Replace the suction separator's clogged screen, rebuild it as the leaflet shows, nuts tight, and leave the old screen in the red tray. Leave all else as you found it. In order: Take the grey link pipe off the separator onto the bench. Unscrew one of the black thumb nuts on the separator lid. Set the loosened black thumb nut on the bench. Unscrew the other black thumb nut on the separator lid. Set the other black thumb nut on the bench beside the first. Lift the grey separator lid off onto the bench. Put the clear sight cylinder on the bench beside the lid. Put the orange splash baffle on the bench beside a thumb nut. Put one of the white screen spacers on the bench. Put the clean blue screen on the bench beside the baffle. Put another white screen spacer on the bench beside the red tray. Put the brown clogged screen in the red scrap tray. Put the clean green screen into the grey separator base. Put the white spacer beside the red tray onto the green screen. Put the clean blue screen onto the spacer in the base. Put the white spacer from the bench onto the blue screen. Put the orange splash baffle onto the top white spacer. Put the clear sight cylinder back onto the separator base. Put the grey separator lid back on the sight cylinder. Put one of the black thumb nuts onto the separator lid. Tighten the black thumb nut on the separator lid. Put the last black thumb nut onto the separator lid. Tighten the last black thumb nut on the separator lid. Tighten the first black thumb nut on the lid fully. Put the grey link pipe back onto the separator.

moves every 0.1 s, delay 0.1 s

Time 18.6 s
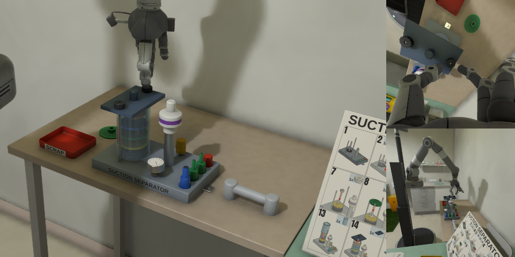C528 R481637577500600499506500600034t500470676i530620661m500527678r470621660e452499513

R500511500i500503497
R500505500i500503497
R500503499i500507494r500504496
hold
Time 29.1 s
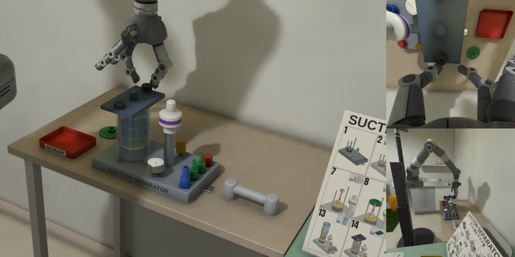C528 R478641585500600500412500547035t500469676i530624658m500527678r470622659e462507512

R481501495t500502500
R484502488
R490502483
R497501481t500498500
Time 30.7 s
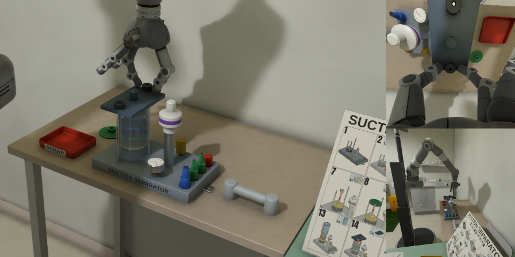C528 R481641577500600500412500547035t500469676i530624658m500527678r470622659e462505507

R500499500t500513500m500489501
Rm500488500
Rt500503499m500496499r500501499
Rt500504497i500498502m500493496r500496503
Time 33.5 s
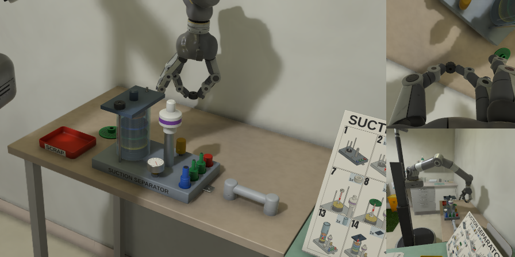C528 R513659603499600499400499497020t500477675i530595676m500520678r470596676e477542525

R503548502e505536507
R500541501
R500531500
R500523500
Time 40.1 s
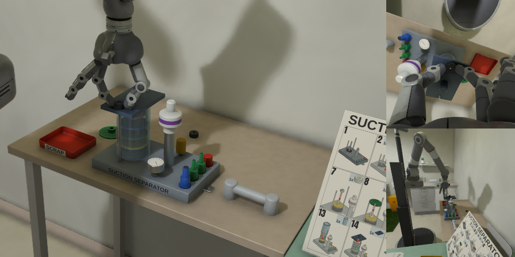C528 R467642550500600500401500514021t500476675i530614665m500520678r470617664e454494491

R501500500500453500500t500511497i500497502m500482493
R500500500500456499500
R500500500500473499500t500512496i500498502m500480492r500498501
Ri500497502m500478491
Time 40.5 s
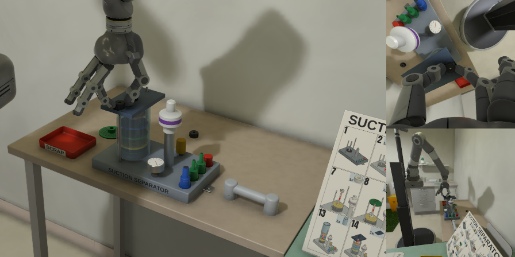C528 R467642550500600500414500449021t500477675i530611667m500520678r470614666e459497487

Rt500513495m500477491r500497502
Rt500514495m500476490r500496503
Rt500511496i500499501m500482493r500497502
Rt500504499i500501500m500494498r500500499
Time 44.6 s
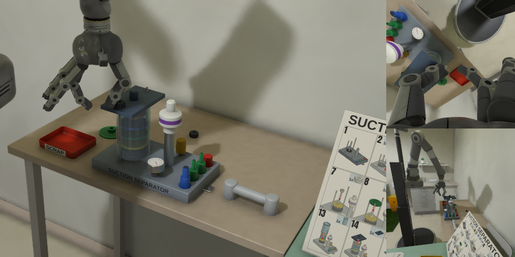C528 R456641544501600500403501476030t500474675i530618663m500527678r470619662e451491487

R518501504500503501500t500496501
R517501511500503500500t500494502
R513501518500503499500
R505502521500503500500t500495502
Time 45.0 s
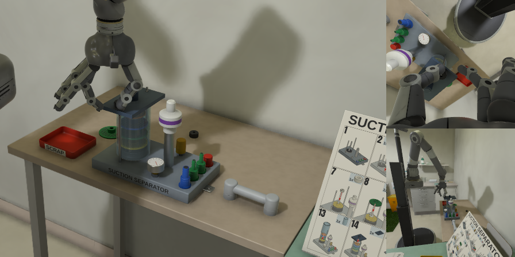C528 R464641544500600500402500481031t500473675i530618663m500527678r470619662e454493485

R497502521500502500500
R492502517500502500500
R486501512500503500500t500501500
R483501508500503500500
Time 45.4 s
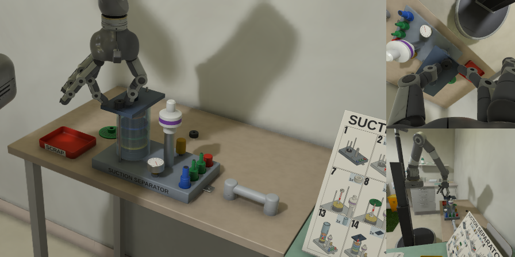C528 R464641552500600500401500486037t500467677i530618663m500527678r470619662e456495491

R482501501500503500500t500503499
R482500494500503500500t500504499
R486500486500504501500t500505499
R492500481500504501500t500504499
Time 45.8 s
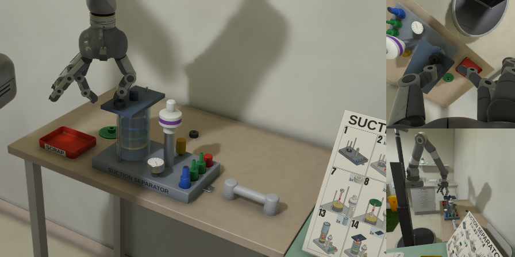C528 R456641554501600500401501490036t500468676i530618663m500527678r470619662e453493494

R500500479500504500500
R507499482500504500500
R513499487499504501500
R517499492500504501500t500496501
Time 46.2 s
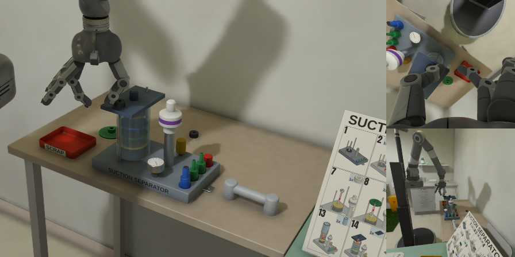C528 R455641546501600500400501495029t500475675i530618663m500527678r470619662e450491490

R519500500500504500500t500495501
R519501507500503500500t500493502
R514502515500503500500e511509504
R508502518500503500500t500496501e510509508
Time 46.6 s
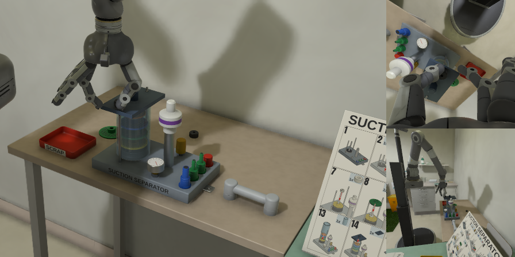C528 R463641545500600500400500501032t500471675i530618663m500527678r470619662e452492488

R501502520500502500500e507506511
R495502518500503500500e504504513
R490500515500503500500t500501500e500501512
R485500511500503500500t500502500e497499510
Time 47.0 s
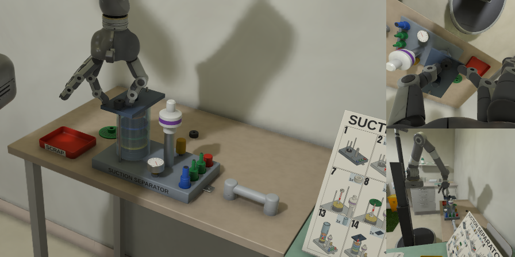C528 R464641553500600500400500505037t500467676i530618663m500527678r470619662e455495492

R483500504500503500500t500503500e494497507
R482500496500503500500t500504499e492495503
R485500490500504500500t500504499
R489501484500504500500t500504499
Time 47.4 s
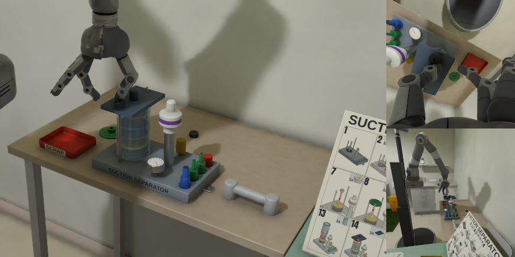C528 R457641556500600500400500509036t500468676i530618663m500527678r470619662e453494495

R497500481500504500500
R504499481500504501500
R510499485500503501500t500498501
R515498489500503500500t500497501
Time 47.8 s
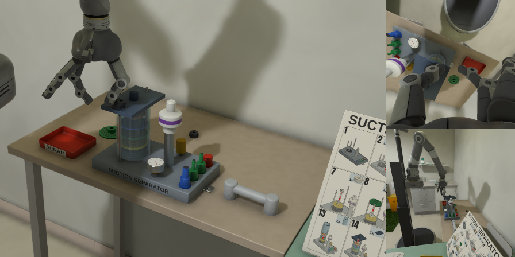C528 R455641549500600500401500515030t500474675i530618663m500527678r470619662e449491492

R518499496500504500500
R519501503500504500500t500496501
R520501509500503500500
R518500512500502500500
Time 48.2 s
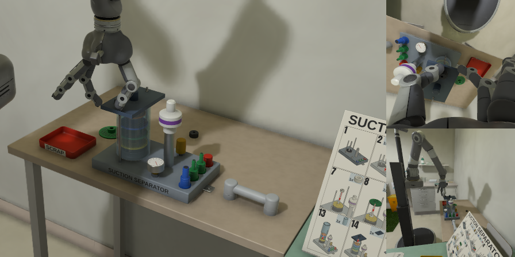C528 R462641546500600500402500521032t500472676i530618663m500527678r470619662e451492489

R511500508i500501499
Ri500504497r500503498
Ri500505496r500504497
Ri500505496m500501500r500504496
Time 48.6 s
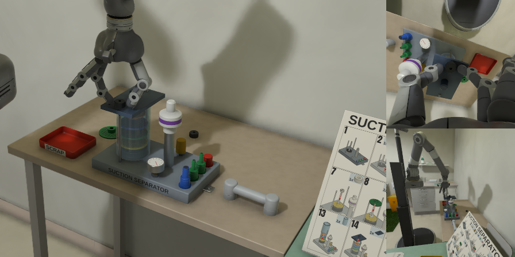C528 R467641550500600500403500522034t500470676i530619662m500527678r470620661e454494490

R499500502
R495501509i500502498r500502498
R490502516r500505496
R487501517r500505496
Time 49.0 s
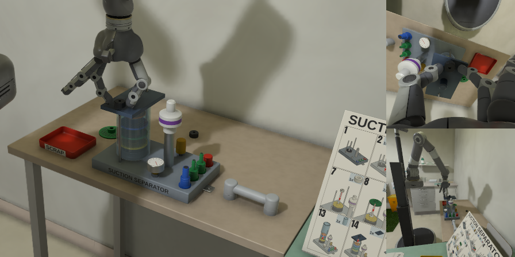C528 R466641552500600500403500522034t500470676i530624658m500528678r470620661e454494492

R485500513t500501500i500502498
R482500505i500503497
R481500498
R483500491t500502499e494495497
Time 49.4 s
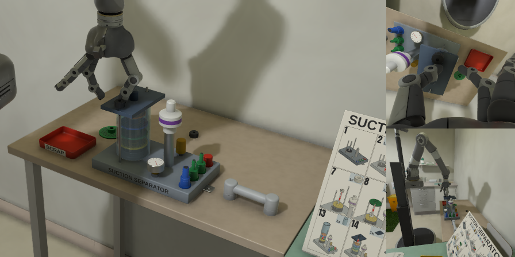C528 R460641557500600500402500522036t500469676i530622659m500528678r470624658e453494497

R487501484e495495493
R495500480
R502499480t500498501
R509499483t500497501
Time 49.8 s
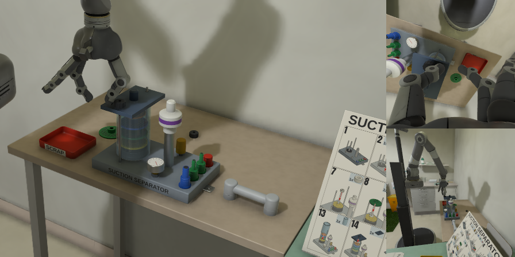C528 R454641552500600500402500522031t500474675i530622659m500528678r470623658e450491495

R515499487t500496502
R519499494t500494502
R521500501t500494502
R522501509t500494501
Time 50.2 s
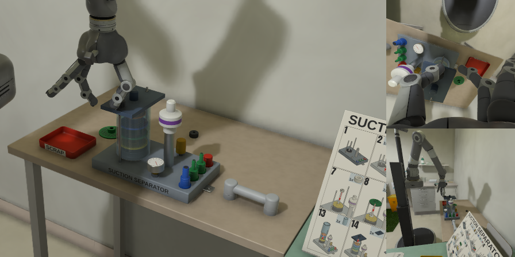C528 R459641546500600500403500523032t500473675i530622659m500528678r470623658e450491490

R519501512
R512500508t500499500
Rt500502499
hold
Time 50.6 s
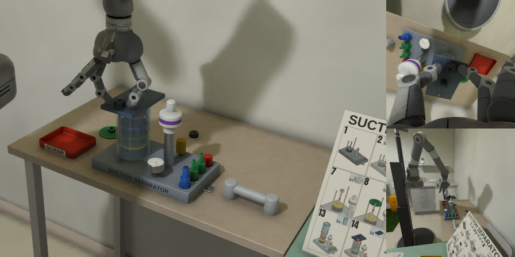C528 R467641550500600500403500522037t500467677i530622659m500528678r470623658e454494490

hold
Rt500505500i500503498m500496500
Rt500512500m500488500
Rt500512500m500488500
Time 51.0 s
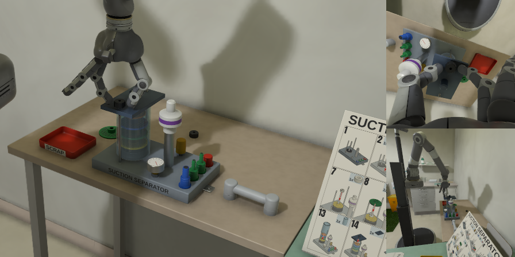C528 R467641550500600500403500522034t500470676i530623659m500527678r470623658e454494490

Rt500502500m500499500
Rt500502498i500498502m500495497r500500499
Rt500504497i500493506m500490495r500496503
R500500500500499500500t500506497m500488495r500492506
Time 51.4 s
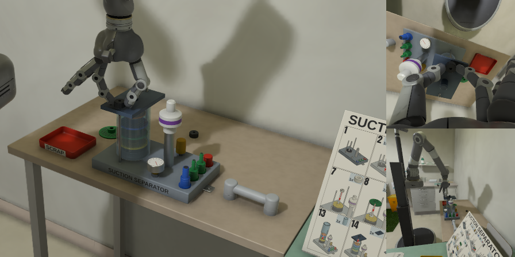C528 R467641550500600500403500522023t500476676i530624657m500522678r470623659e454494490

R500499500500493500500i500492506r500493506
R500499500500487500500t500507498i500492506m500489497r500495504
R500499500500484500500i500492506m500490497r500497502
R500499500500483500500i500492505
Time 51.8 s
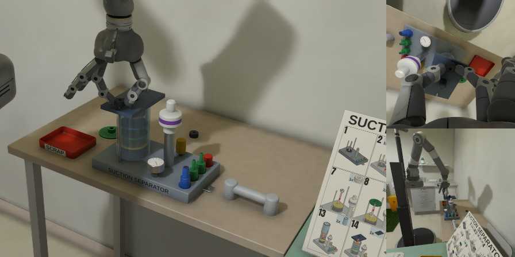C528 R467641550500600500401500512021t500476675i530615665m500520677r470612668e455494490

R500498500500483500500i500492505
R500497500500483500500i500492505r500498501
R500496500500483500500i500492505r500497502
R500494500500484500500i500492504r500497502
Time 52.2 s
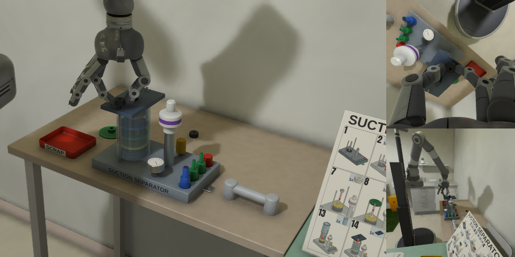C528 R467640550500600500401500486021t500477675i530605671m500520677r470608670e456495488

R501491501500491500500i500495502r500496502e499499492
R502487504i500497501r500499501
R508483514i500496501r500499501
R516482525
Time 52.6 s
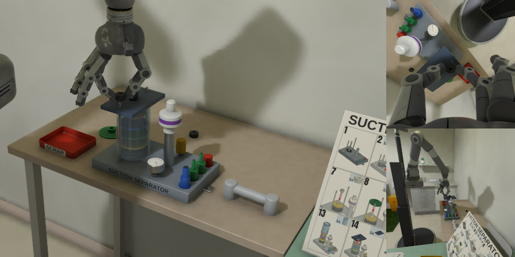C528 R468636551500600500404500471021t500477675i530598675m500520677r470605672e455494485

R523485536r500502499
R527490542500500500500
R529496545
R529500545
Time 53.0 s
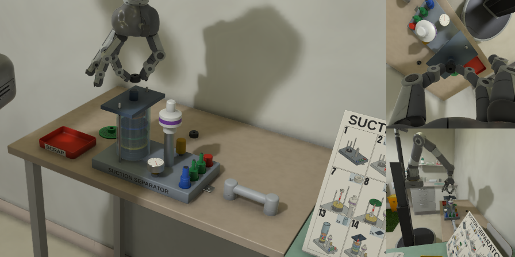C528 R476629565500600500404500471021t500477675i530594676m500520677r470606672e459498491

R528504545e521528529
R528508545
R528512544
R528516542
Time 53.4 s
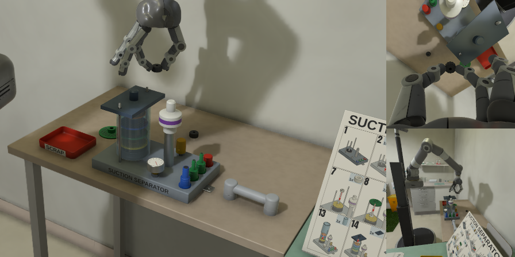C528 R488631586499600500404499471021t500477675i530594676m500520677r470606672e468510504

R526522540
R524527538
R521534533
R518541528
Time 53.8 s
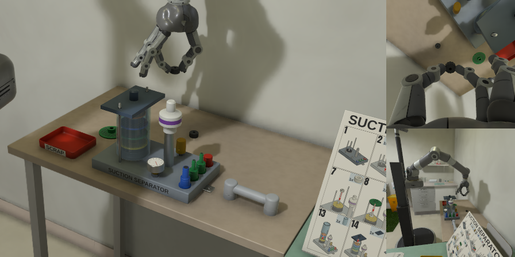C528 R499640604499600499404499471021t500477675i530594676m500520677r470606672e472527521

R513547519e507543521
R508551511e506539513
R504553505e505537512
R501552501e503532508
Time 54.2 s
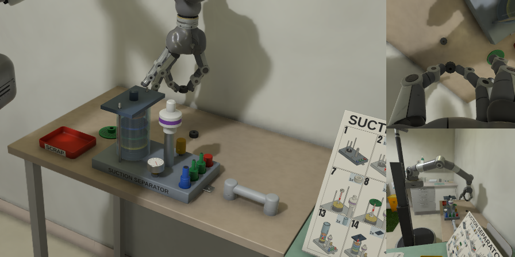C528 R505660614499600499404499471021t500477675i530594676m500520677r470606672e474546532

R500547500e503531506
R500540500
R500531499
R500522499
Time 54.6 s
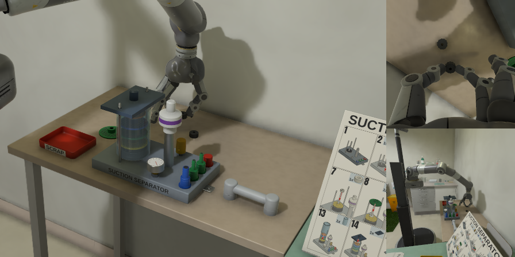C528 R505681614500600499404499471021t500477675i530594676m500520677r470606672e475560536

R500514500
R500509500t500505499m500492498
Rt500502499m500497499r500501500
Rt500499500m500501500
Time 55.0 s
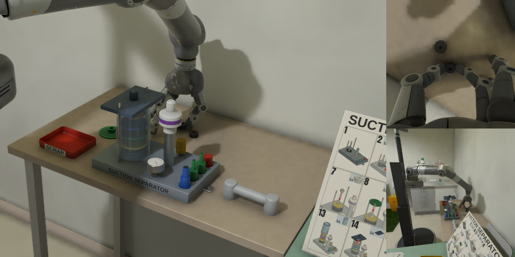C528 R505688614500600500404500471021t500476675i530594676m500521678r470606672e475566537

Rt500498500m500502500
Rt500497500m500503500r500500501
Rt500496500m500503500r500498502
Ri500506498m500503500r500503498
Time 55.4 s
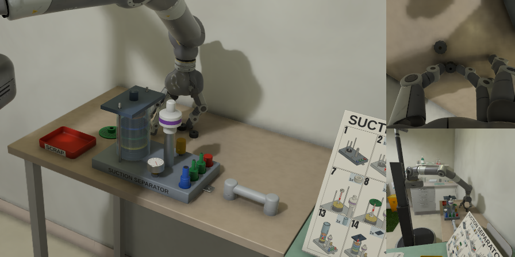C528 R505688614500600500404500471026t500475675i530594676m500523678r470606671e475566537

Ri500518491m500503500r500510493
Ri500520489r500514490
Rt500499500i500518488r500513489
Ri500514489m500501500r500510492
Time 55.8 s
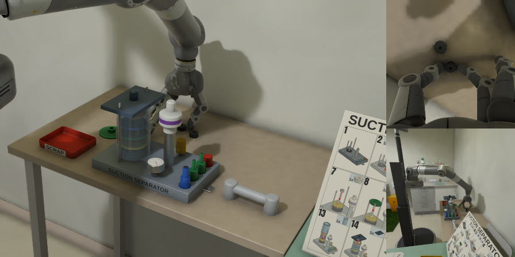C528 R505688614500600500404500471032t500472675i530609669m500526678r470614666e475566537

Ri500510492r500505496
Rr500505496
Ri500503497r500504496
R500494500i500502499r500503497
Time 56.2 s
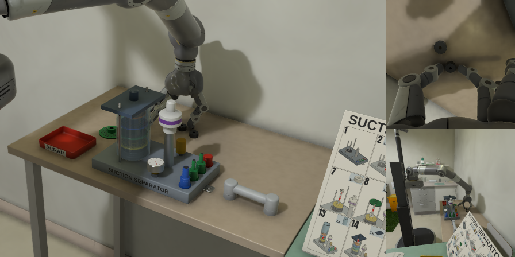C528 R505688614500600500404500471033t500471675i530623658m500527678r470622660e475566537

R500487500r500503497
R499475499500504500500r500505496
R498464497500508500500
R497455494500510500500r500503497
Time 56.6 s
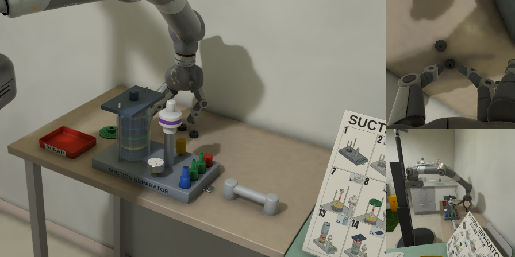C528 R505683614500600500404500473033t500471675i530625657m500527678r470622660e475561536

R494452491500512500500e500460485
R491451487500512501500e499458480
R489453482499512501500e497459480
R485456478499513501500
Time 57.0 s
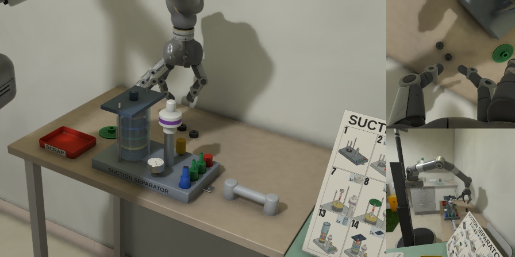C528 R503662610501600501400501490033t500471675i530625657m500527678r470625657e475542529

R482460474499513501500
R480464470499513501500
R478467467500513501500
R476472464500512501500
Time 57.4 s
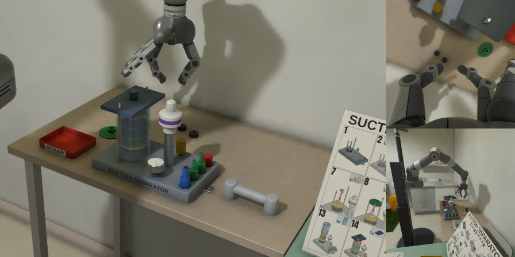C528 R496644598501600500401501510033t500471675i530625657m500527678r470625657e472523517

R474477462499512501500e483464470
R473482460499513501500e482467471
R473487459499512501500e480470472
R474493461499511501500e480475476
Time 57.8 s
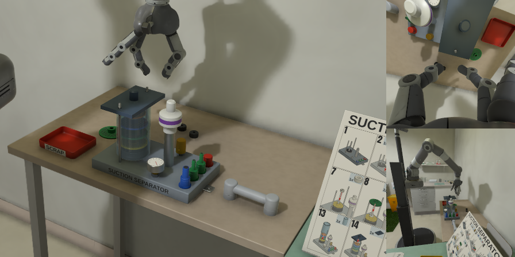C528 R485633581501600501404501529033t500471675i530625657m500527678r470625657e464506504

R476500465500511501500
R482508473500509501500
R488515482499506501500
R495518492499503501500
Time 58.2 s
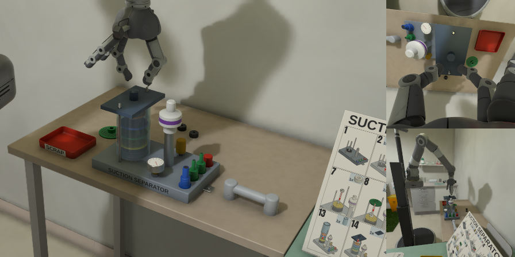C528 R475633566501600501410500544033t500471675i530625657m500527678r470625657e457497495

R498518498
R500514500
R500509500
R500504500
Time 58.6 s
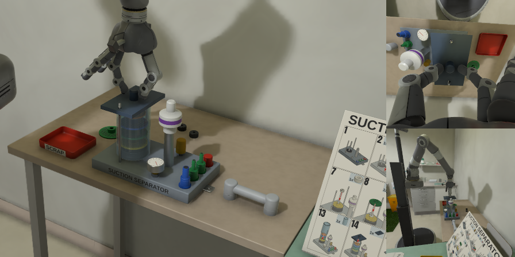C528 R474640563500600500412500547033t500471675i530625657m500527678r470625657e459499497

hold
R500500500
Rt500503500m500496500
Rt500511500m500488500
Rm500488500
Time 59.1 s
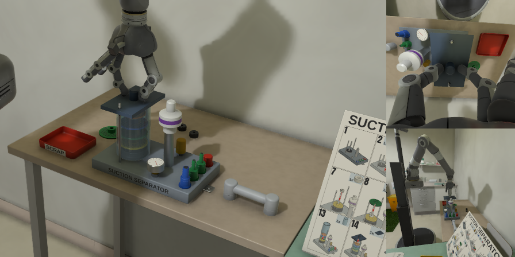C528 R474642563500600500412500547033t500471675i530625657m500527678r470625657e460500498

Rt500501500m500499499
Rt500502499i500498502m500496498r500498502
Rt500506497i500494505m500488494r500493506
Rt500511496i500493506m500482493r500493506
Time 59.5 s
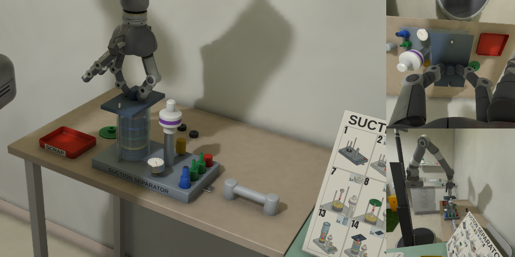C528 R474641563500600500412500547021t500476676i530624657m500520678r470625657e460500498

Ri500493506m500484494r500492506
Rt500512496i500492506m500483494r500492506
Ri500492506r500492506
Ri500492506r500492505
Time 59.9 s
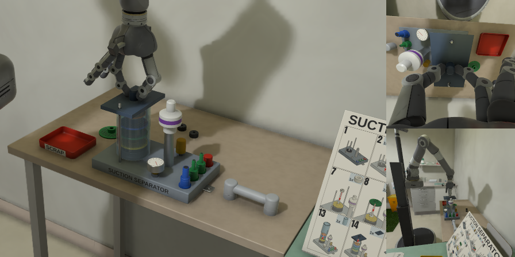C528 R474642563500600500412500547018t500477675i530616664m500518677r470616664e460500498

Ri500492505r500492505
R500497500i500494504r500492505
R500493500i500498501r500492505
R500489500i500497502r500492505
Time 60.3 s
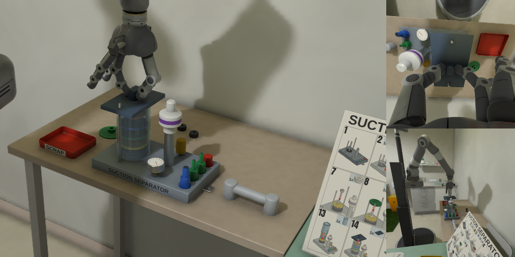C528 R474641563500600500412500547018t500478675i530606671m500518677r470606671e459500498

R500486500
R500488500
R499491500
R500495500i500500499
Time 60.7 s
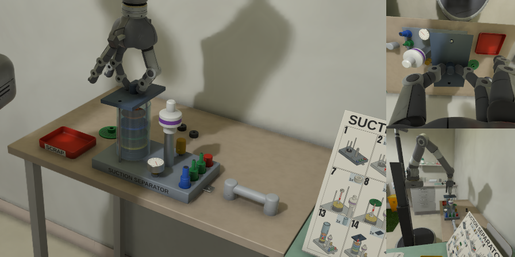C528 R474637563500600500412500547018t500478675i530604673m500519678r470598675e457497496

hold
R500499500i500499500r500500499
Ri500495502
R500498500
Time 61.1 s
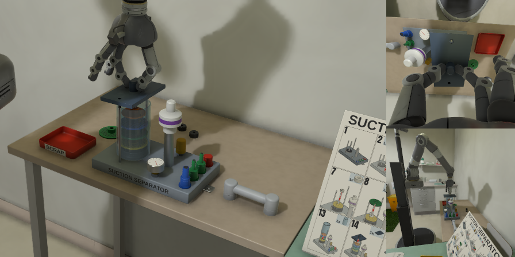C528 R474635563500600500412500547018t500478675i530603673m500519678r470598676e456497496

R500493500i500494503r500497501
R502487500
R510480501
R520475503
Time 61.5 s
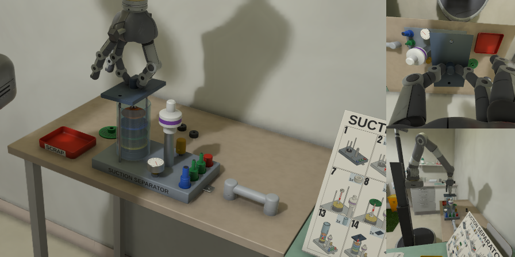C528 R474632563500600500412500547018t500478675i530597676m500519678r470596676e455495494

R534478505e507504493
R544485508e516512497
R550494509e521518503
R551501509e523522507
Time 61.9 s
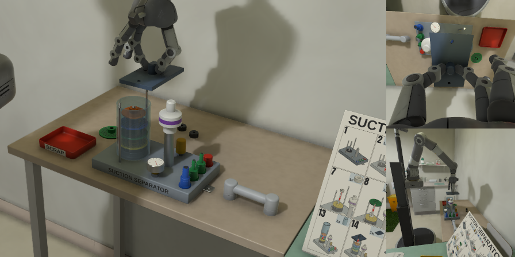C528 R488623566500600500412500547018t500478675i530596676m500519678r470595676e458497492

R550508508e524526509
R549513508e524528511
R548519507e524531512
R546523508e523533513
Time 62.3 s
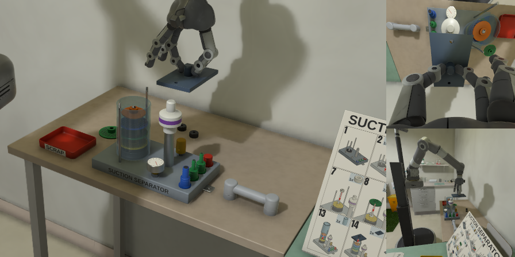C528 R510626571499600500412499547018t500478675i530596676m500519678r470595676e469509496

R542528507e521536514
R539531507e519537515
R536536506e518540515
R532540506e516541514
